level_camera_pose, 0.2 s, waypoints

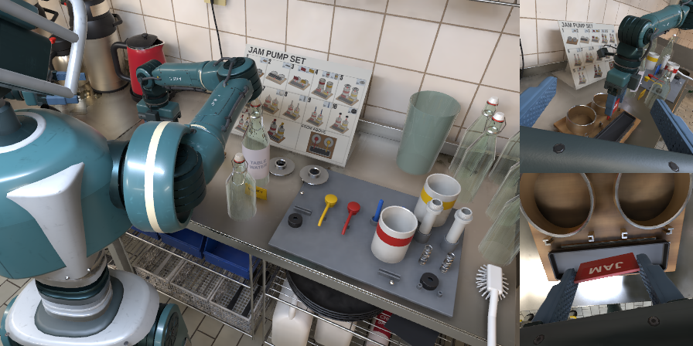R -285 706 917, 0 100 -3, 95 -1 -31, 69. L -500 546 938, 98 10 16, 16 1 -99, 110. Base. Camera 819, 0 68 73, 100 0 0
R429676479500600497595499469069 L375636485598510516516501401110 B500500500

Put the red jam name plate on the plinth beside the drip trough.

R424679484500600499592499460059 L375636484
